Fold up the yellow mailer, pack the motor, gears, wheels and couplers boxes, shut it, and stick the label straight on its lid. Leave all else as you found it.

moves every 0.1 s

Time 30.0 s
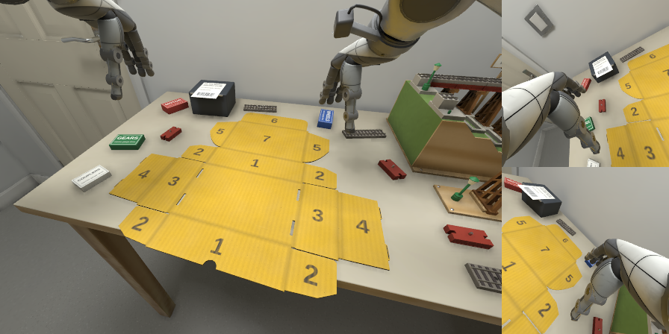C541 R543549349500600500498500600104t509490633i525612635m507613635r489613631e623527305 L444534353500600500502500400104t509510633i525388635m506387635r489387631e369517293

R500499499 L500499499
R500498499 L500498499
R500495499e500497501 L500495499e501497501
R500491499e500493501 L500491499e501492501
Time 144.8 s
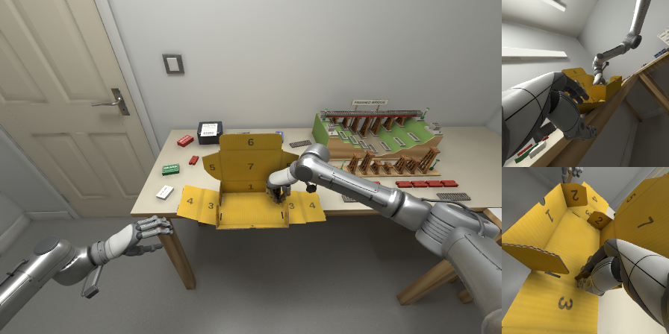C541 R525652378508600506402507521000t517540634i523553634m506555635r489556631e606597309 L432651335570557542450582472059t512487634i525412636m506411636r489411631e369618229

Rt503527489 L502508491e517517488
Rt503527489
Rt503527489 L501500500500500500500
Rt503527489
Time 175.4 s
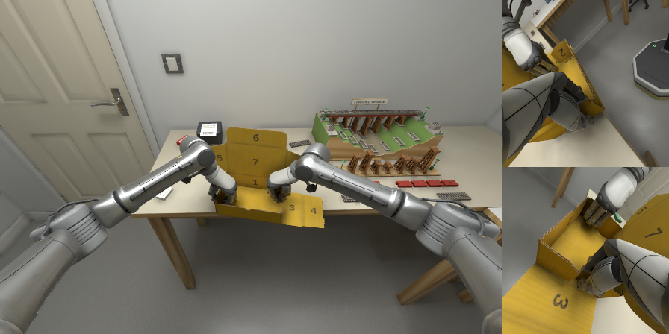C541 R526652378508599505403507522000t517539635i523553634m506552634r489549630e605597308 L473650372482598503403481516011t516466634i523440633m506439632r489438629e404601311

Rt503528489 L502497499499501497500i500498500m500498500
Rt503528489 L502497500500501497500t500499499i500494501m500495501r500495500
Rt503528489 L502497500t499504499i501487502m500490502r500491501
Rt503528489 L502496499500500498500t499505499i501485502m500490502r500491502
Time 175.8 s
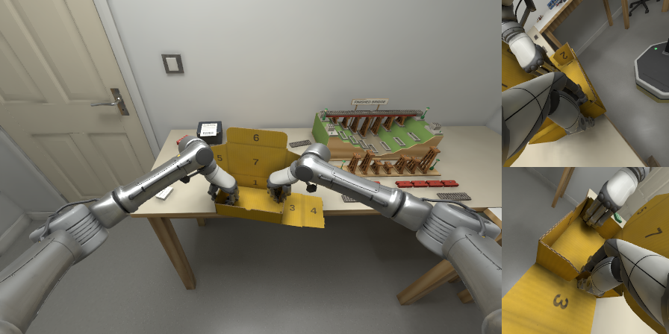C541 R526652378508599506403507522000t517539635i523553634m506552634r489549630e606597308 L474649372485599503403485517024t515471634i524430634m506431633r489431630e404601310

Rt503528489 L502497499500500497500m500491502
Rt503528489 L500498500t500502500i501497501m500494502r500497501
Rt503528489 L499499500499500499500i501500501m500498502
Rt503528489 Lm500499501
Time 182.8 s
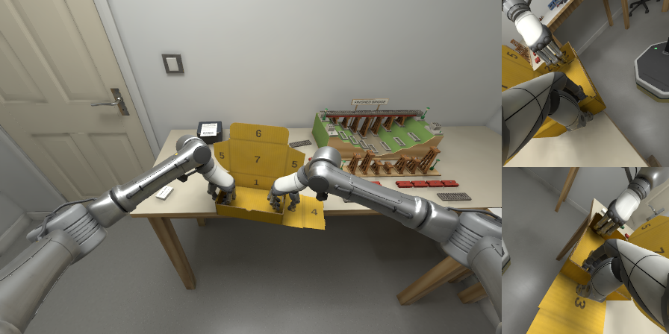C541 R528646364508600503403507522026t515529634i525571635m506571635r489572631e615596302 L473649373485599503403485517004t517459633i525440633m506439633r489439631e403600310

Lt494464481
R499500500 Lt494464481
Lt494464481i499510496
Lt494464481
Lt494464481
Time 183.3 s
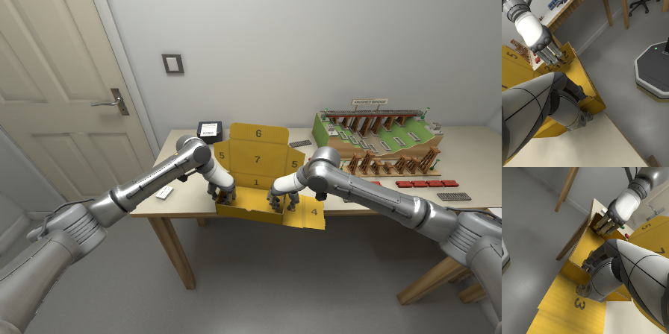C541 R528646364508600503403507522026t515529634i525571635m506571635r489572631e614596302 L473649373485599503403485517004t517459633i525440633m506439633r489439631e403600310

R501489500500502500500i500501500m500501500r500501500 Lt494464481i498509497
R501472500499505500500 Lt494464481
R501466500499508500500t499497500i500504500m500504500r500504500 Lt494464481r500504498
R501473500499512501500t499493500i500507500m500507500r500507500 Lt494464481i499510496
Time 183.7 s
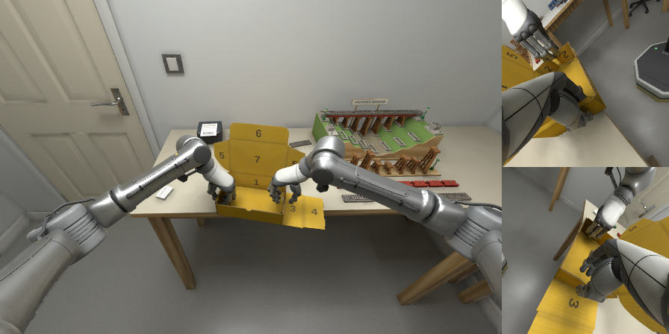C541 R528636365508600502405507531030t515528634i525574635m506574635r489575631e616593303 L473649373485599503403485517004t517459633i524440633m506439633r489439630e403600310

R502484501499515501500t498490500i500510500m500510500r500509500 Lt494465481
R501492502499517501500t499491500i500509500m500509500r500508500 Lt494465481m500508496r500503499
R500496502500518502500i500505500 Lt494464481i499509496
R501498503500518502500m500502500 Lt494464481i498509497
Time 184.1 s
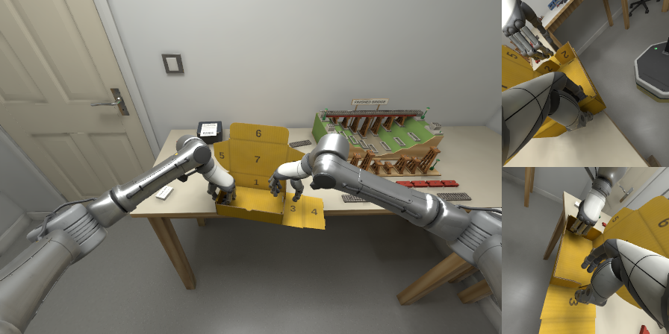C541 R528632365505600499416505555049t513518634i525583635m507584635r489584631e617594301 L473649373485599503403485517004t517459633i525440633m507439632r489439630e403600310

R501497502500518501500 Lt494465481
R500497502500518501500 Lt494465481
R501498502500519501500t500499500i500501500m500501500r500501500 Lt494465481i499510496
R500499502500519501500 Lt493465481
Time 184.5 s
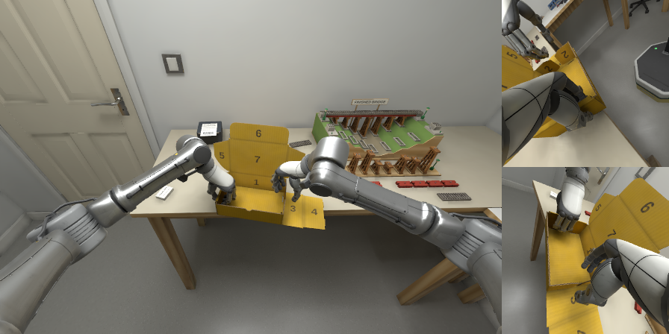C541 R529631367503600497435504576050t513518634i525584635m507584635r489584631e615599300 L473649373485599503403485517004t517459632i525440633m507439632r489438630e403600310

R500500501501518501500t500497500i500503500m500503500r500503500 Lt493465481
R500501501501518501500 Lt493465481i498509496
R500502501501518501500t500497500i500503500m500503500r500503500 Lt493465482i498509497
R500502501502518501500t500497500i500503500m500503500r500503500 Lt493465482
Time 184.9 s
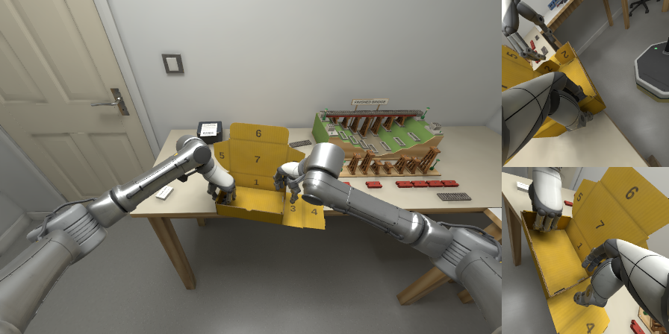C541 R529632367500600498459502591056t513515634i525587635m507587635r489587631e611605298 L473649373485599503403485517004t517459632i524439633m507439632r489438630e403600310

R499502502502518501500r500503500 Lt493465482
R499502503501518500500t499496500i500504500m500503500r500504500 Lt493465481i499510496
R499503503501518500500t500498500i500502500r500502500 Lt493465481
R499502503501518501500t499496500i500504500m500504500r500504500 Lt493465481
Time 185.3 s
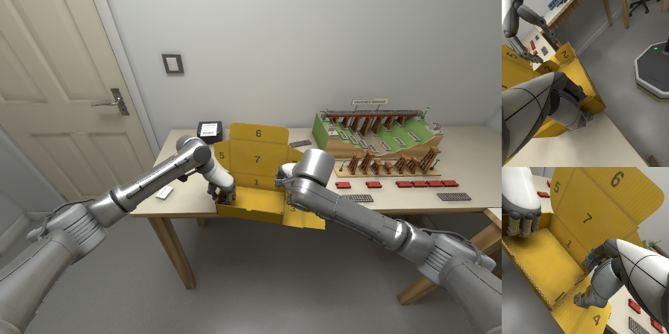C541 R528633369498600500486500599063t512512634i525590635m507590635r489591631e605610298 L473649373485599503403485517004t517459632i525439633m507439632r489438630e403600310

R499502503501518501500t500498500i500502500m500502500r500502500e484508504 Lt493465481
R499502504501518500500t499496500i500504500m500504500r500504500 Lt493465481m499509496
R499501504501514500500 Lt493465481
Lt493465481r501504499
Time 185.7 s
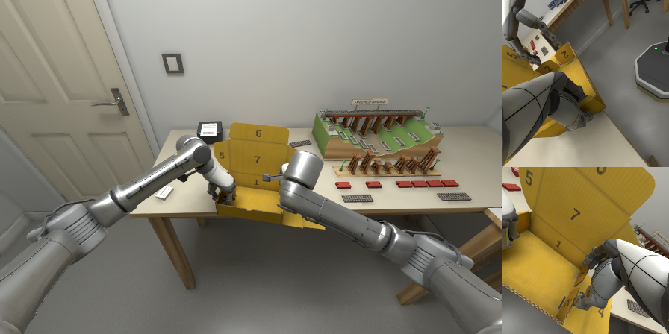C541 R528634371497600502509498600070t512508634i525594635m507594635r489595631e598614300 L473649373485599503403485517004t517459632i525439633m507439632r489438630e403600310

Lt493465482i499509497
R501500499 Lt493465482
Lt493465482
Lt493465482
R501502500500501500500 Lt493465482
R501503500 Lt493465482
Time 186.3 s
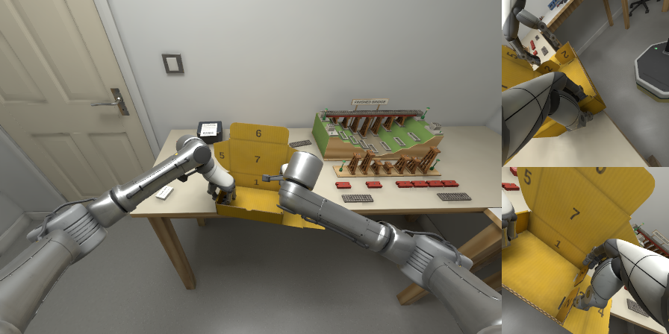C541 R528634371497600502510498600071t512508634i525594635m507595635r489595631e598614300 L473649373485599503403485517004t517459632i525439634m507439632r490438630e403600310

R501504500 Lt493465482
R501504500499500500500t500499500i500501500m500501500r500501500 Lt493465482
R501503501499501500500 Lt493465482
R501502501t500500499i500500501m499500500r500500501 Lt493465482
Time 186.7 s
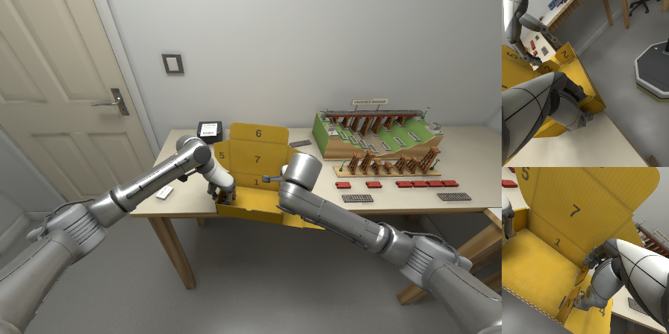C541 R528635371497600501511499599071t511507634i525595635m507594635r489596631e598615299 L473649373485599503403485517004t517459632i525439634m507439632r490438631e403600310

R501503500t500501500i500499500m500501500r500499500 Lt493465482
Rt500502500i500498500m500499500 Lt493465482
R501503499t500507501i500495500m500498501 Lt493465482
R501504499500499500500t501512500i500493500m500496500r500499500 Lt493465482
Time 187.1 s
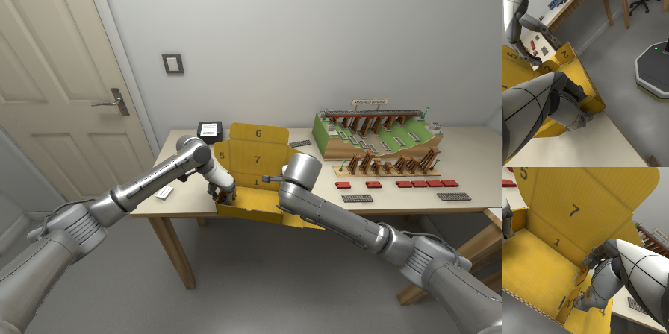C541 R528636371497600501511499599070t511507634i525593635m506594635r489595631e598615299 L473649373485599503403485517004t517459632i525439634m507439632r490438631e403601310

Rt501515500i500493500m500495500 Lt493465482
Rt501518499i500493500m500494500r500498500 Lt493465482
R500504500t500511499i500497500m500496500 Lt493465482
R500505500500499500500t500506499 Lt493465482
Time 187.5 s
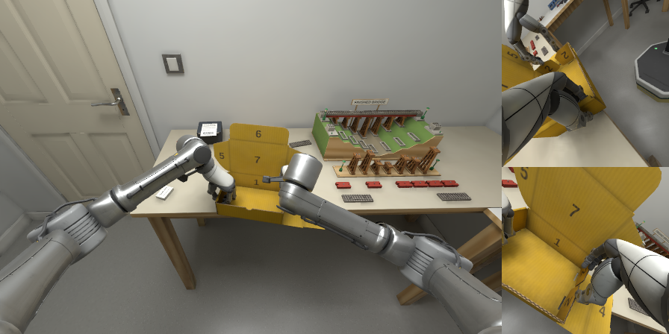C541 R528636372497600502510499599050t514521634i525585636m506590634r489593631e598615299 L473649373485599503403485517004t517459632i525439634m507439632r490438631e403601310

Rt499497500i500503500m500500501 Lt493465482
Rt498492501i500504500m500500501r500498500 Lt493465482
R501505499t498490501i500505500m500501501 Lt493465482
Ri500502500m500500501r500497500 L501505499500500501500t493465482
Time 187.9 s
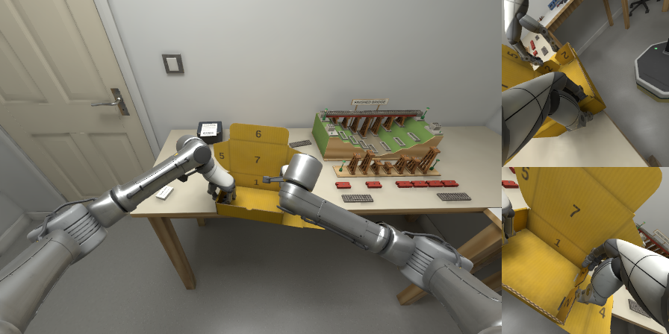C541 R528636372497600502509498600052t514520634i525588636m506588635r489591631e598615299 L473649373485599503403485517004t517459632i525439634m507439632r490438631e403600310

R501506498499499500500t498489500i500501500m500501501r500499500 L501505499500500502500t493465482
Rt498489500m500500501r500499500 L501506498500499503500t493465482
R501507498t498490500r500499500 L501506499500499503500t493465482
Ri500499500r500498500 L501506499t493465482
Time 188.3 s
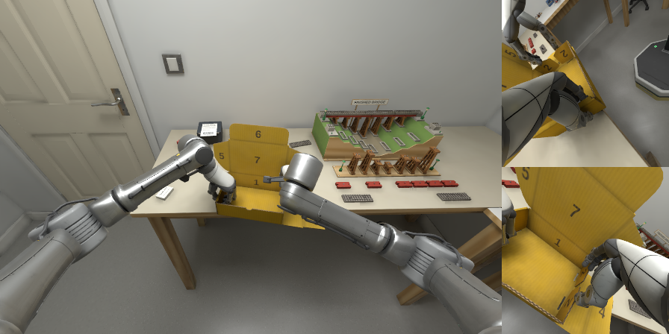C541 R528636372497600502508499600059t513513634i525589636m506588635r489590631e598615299 L473649373482598504403482516004t517459632i525439634m507439632r490438631e404600311

R500507499500499500500m500500502 L501506499500500502500t493465482
R500508499t500500501m500500501 L501507499500500503500t493465482
Rt501510500i500496500m500499500r500499500 L501507499500500503500t493465482
Rt501521498i499491499m500496499r500498500 L501507499500500503500t493465482
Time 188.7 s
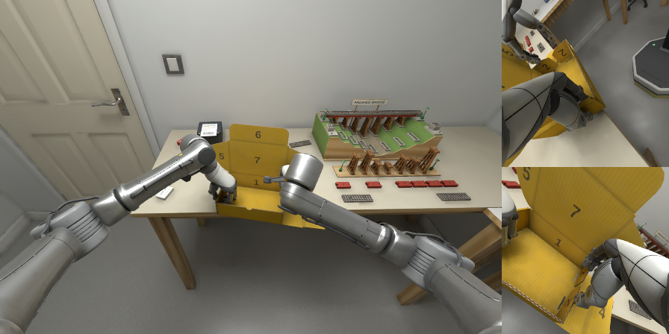C541 R528636372497600502507498600059t512513634i525588636m506588635r489588631e599615300 L473649373480598504404479516004t517459633i525439634m507439632r490439630e405600312

R501509499500499500500t502530495i499485498m500492499 L501507499499500503500t493465482
Rt502527494i499486497m500491499 L501507499499500503500t493465482
Rt500509498i500494499m500495500 L501508499500500503500t493465482
Rt498497501i500500501m500498501r500499500 L500508498500499503500t504464481i497515493m499507498r499504499
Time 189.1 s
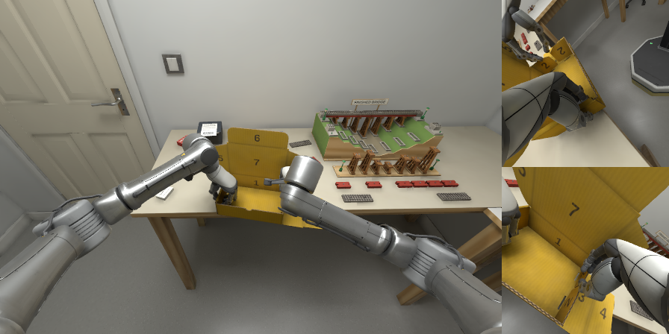C541 R529638372497600502507498600019t517541629i524572633m506579633r489587631e599615298 L473649373476597504404476516004t517460633i525440634m507439632r490439630e405599312

R500503499t496487504i501506502m500503502 L500508499500499503500t505464481
Rt496482503i501510501m500505502r500499500 L500509499500500504500t505464481
Rt497482502i501510501m500506502 L500509499500500504500t505463481
R500504500499499500500t497480502m500507502 L500509499t505463481
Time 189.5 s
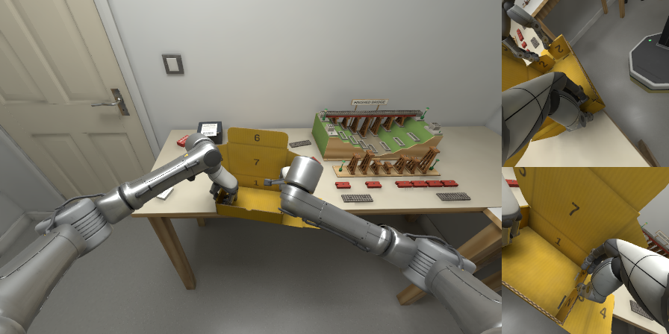C541 R529637372497600502507498600034t516531632i525582635m506579634r489586631e599615299 L473649373472596505405472516004t517460633i525440633m506439632r489440630e406599313

R500504499t497480502m500508502 Lt505463481
Rt496479502m501509502 Lt505463481
Rt496479502m501509503 Lt505463481
Rt500498500m501509503 Lt505463481
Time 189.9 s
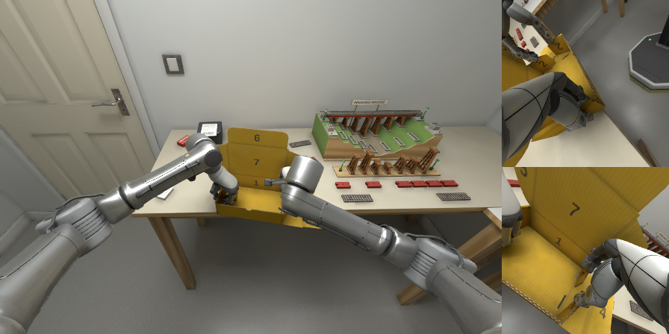C541 R529637372498600502506498600057t512510634i525585636m507581634r489586631e599615299 L473649373472596505405472516004t517460633i525441633m506439632r489440630e406599314

Rt501504500i500499500m500507503 Lt505463481
R500505500499500501500t501514499i500495499m500502501 Lt505463481
Rt502521498i499490499m500499501 Lt505463481
Rt500502500i500501500m500504502 Lt505463481
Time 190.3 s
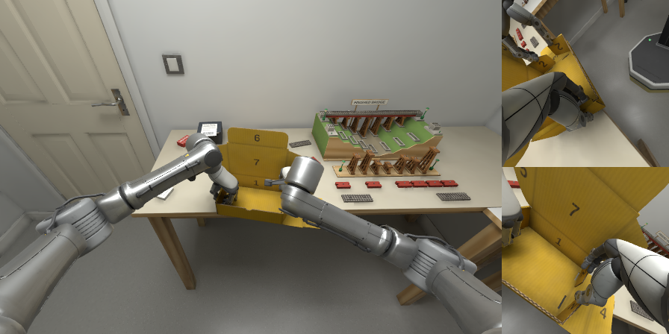C541 R529637372497600503506497600043t514521634i525580635m507580633r489586631e599615298 L473649373472596505405472516004t517460633i525441633m506439632r489440630e406599314

R500504500m500506502 Lt505463481
Rm500508503 Lt505463481
Rt500498500i500501500m500507503r500498500 Lt504467485i497513495
R500503500497501500500t500498500i500502500m500510503r500501500 L500508499499500500500t502484494i499506498m500503499r500501500
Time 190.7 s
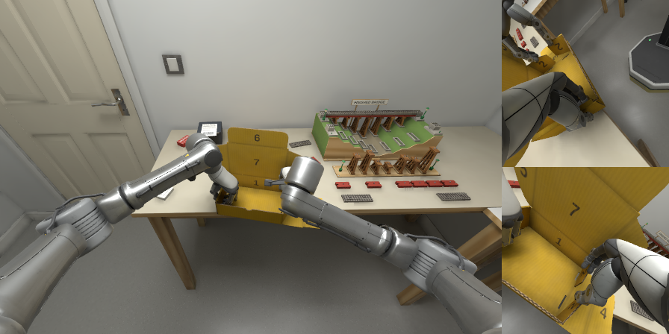C541 R528637372497600503506498600048t513517634i525584635m506580634r489585631e599615298 L473649373472596505405472516004t517460633i525441633m506439632r489440630e406599314

R500502501494502501500t500501500i499500500m500510503r500499500 L500507499499500498500t500500499i501500500m500499500r500499500
R500502502493502501500t500498500i500502500m500513503r500502500 L500506499499500496500t500500499i501499500
R500502501492502501500t500500501i500499500r500499500 L499503499499500495500t500500499i500498500
R500502499493502501500t499497500i500503500m500516503r500503500 L500499499499500495500t500499500m500498500r500498500
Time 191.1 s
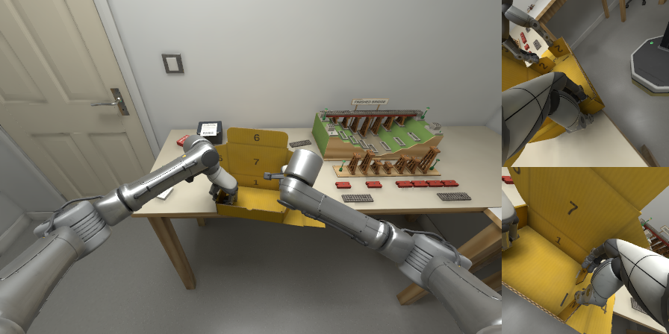C541 R528637372496600494509506599051t513517634i525585635m506583634r489586631e597614300 L473650372478597504404477516008t516463633i525439633m506438633r489439630e405600311

R500502498494501501500t500499500i500501500m500513503r500501500 L500497498499500495500t500501500i500498500m500498500r500497500
R500503498496501501500t499497499i500504500m500516502r500504500 L500497498499500495500t500502500i500497500m500496500r500497500
R499504497498502501500t500499500i501500500m500514503r500501500 L500497499500500495500m500498500
R499504497t499497500i500503500m500517502r500503500 L500497500499500495500
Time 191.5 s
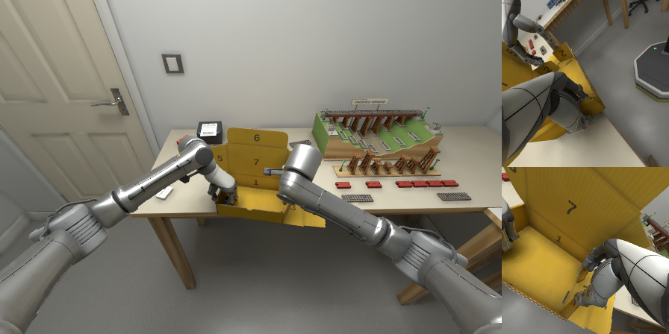C541 R528636371494599490511510599057t513514634i525587635m506587635r489588631e596614301 L474649372485599503403485517015t516465633i525435634m507434633r489435630e404601310

R499504497499501500500t500499500i500501500m500515502r500500501 L500497499499500495500
R499505497499501500500t499497500i500504500m501517501r500503500 L500498499499500494500t499503502i499494502m500495503r500495501
R499505496499502500500t500499500i500501500m501513501r500501500 L500498499499500494500t500498500i499497501m500496502r500499501
Rt499496500i500504500m501515501r500504500 Lt500491498i499501500m500499501
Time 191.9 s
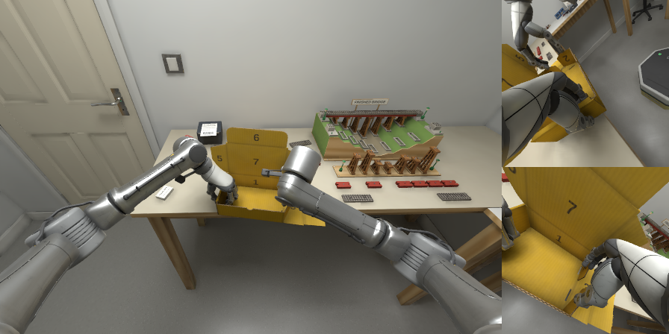C541 R527636370495599492514509599064t512512634i525590635m507594635r489590631e595615301 L474648372494600501402494517021t516467634i525430635m507431635r489432631e402602309

R500505497499501500500t500498500i500501500m500512501r500501500 L500499500500500499500t500501500i500500501m500500501r500498500
R500505497499501500500t499495500i500504500m500514501r500505500
R499505497498501500500t500498500i500502500m500511501r500502500 Lt499504501r500497500
R499504497498502500500t499495500i500505500m500513500r500505500
